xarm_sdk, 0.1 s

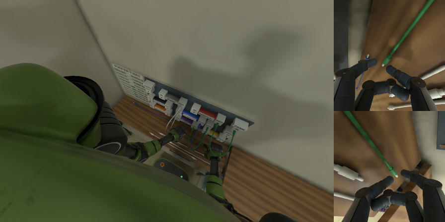R 408 -241 798, 36 -43 -83, 73 -43 54, 0, tips 0 1 143, 12 33 147, -12 -20 99. L 417 143 798, 45 40 -80, -71 -38 -59, 0, tips 0 1 142, 12 -35 147, -12 21 98. Base. Camera 91 32 1795, 43 24 -87, 49 -87 0
right.set_servo_cartesian([408.4, -241.4, 798.1, 147.0, 8.9, 53.9])
right.set_gripper_position(0)
right.move_thumb(0.0, 0.6, 142.9)
right.move_index(11.5, 32.9, 146.7)
right.move_middle(-11.5, -20.1, 98.9)
left.set_servo_cartesian([417.0, 143.2, 797.6, -143.7, 6.6, -57.1])
left.set_gripper_position(0)
left.move_thumb(0.0, 1.5, 141.7)
left.move_index(11.5, -34.6, 146.6)
left.move_middle(-11.5, 21.2, 98.0)
base.move(0.0, 0.0, 0.0)

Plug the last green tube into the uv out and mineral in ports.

right.set_servo_cartesian([415.3, -241.3, 792.6, 147.2, 9.1, 53.7])
right.move_thumb(0.0, 2.3, 142.3)
right.move_index(11.5, 33.4, 147.0)
right.move_middle(-11.5, -21.8, 97.6)
left.set_servo_cartesian([425.5, 143.8, 791.0, -143.8, 6.9, -57.0])
left.move_thumb(0.0, 1.7, 142.4)
left.move_index(11.5, -34.5, 146.1)
left.move_middle(-11.5, 21.6, 97.7)
base.move(-0.1, 0.0, 0.0)
